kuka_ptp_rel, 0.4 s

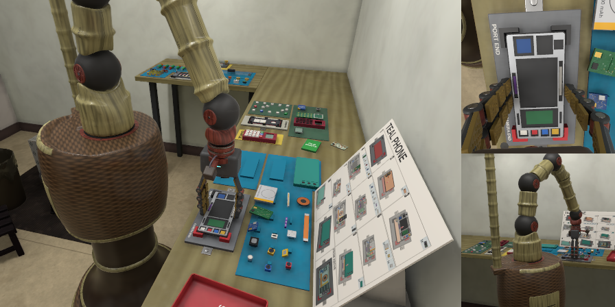R joints 66 9 41 101 0 29 -113, 222 -424 30, 0 0 -100, 74 -67 0, 77. Torso joints 209. Camera -65 -991 577, 42 75 -51, 88 -48 2

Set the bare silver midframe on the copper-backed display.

PTP_REL {A1 0.01, A2 -0.66, A3 -0.45, A4 0.31, A5 -0.05, A6 1.02, A7 0.08}
GRIP(91.9)
